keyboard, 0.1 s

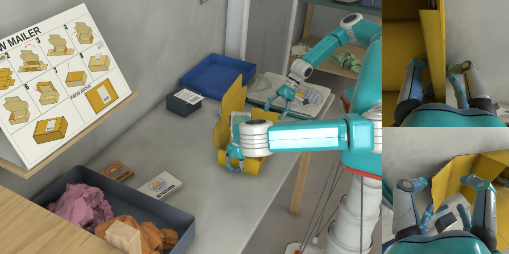R 359 1015 1492, -49 80 -34, -77 -58 -26, 76, tips 0 -45 123, 44 0 123, 0 45 123, -45 0 123. L 177 1059 1187, 0 100 0, 33 0 -95, 11, tips 0 6 118, 18 0 118, 0 -18 117, -5 0 119. Base. Camera 1868, 1 59 81, 100 -1 0

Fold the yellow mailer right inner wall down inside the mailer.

R> a1 e1 L> x11
